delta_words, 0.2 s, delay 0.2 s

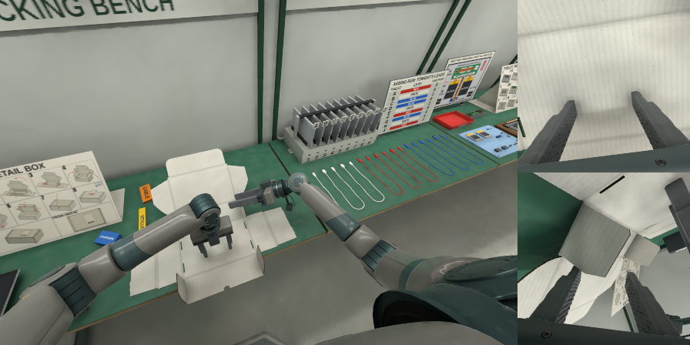R -92 670 495, -92 40 1, -21 -45 -87, 63. L -151 757 338, 0 100 0, 94 0 35, 79. Base. Camera 772, 0 72 69, 100 0 0

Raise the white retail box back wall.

R right 19 up 8 near 46 tipaway 4 cw 7 tipleft 11 close 1 L down 9 near 1 tipaway 0 open 1 B500500500
